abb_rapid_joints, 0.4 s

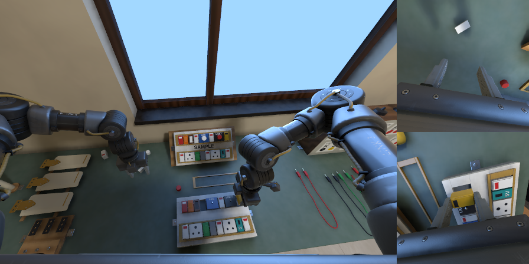R joints 86 20 -118 134 -70 -23 104, 327 -173 93, 0 0 -100, -99 -11 0, 43. L joints 88 38 -117 111 -65 -6 -6, 433 269 85, -8 -2 -100, 22 -98 0, 60. Torso joints 792. Base. Head 0 48. Camera 129 0 706, 67 0 -74, 0 -100 0
T_ROB_R: MoveAbsJ [86.2,20.3,-118.5,133.7,-70.0,-22.5,103.9], vmax, fine, tool0;
T_ROB_R: g_MoveTo 43.1;
T_ROB_L: MoveAbsJ [88.3,38.0,-116.7,111.3,-64.7,-6.5,-6.0], vmax, fine, tool0;
T_ROB_L: g_MoveTo 59.8;
Set_torso [791.8];
Set_base [0.0,0.0,0.0];
Set_head [0.1,48.0];

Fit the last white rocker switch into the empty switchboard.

T_ROB_R: MoveAbsJ [86.3,20.5,-118.4,133.7,-69.9,-22.4,103.8], vmax, fine, tool0;
T_ROB_R: g_MoveTo 39.4;
T_ROB_L: MoveAbsJ [87.9,49.8,-114.6,91.1,-62.2,3.9,14.3], vmax, fine, tool0;
Set_torso [790.6];
Set_base [-0.1,0.0,0.0];
Set_head [0.0,48.0];
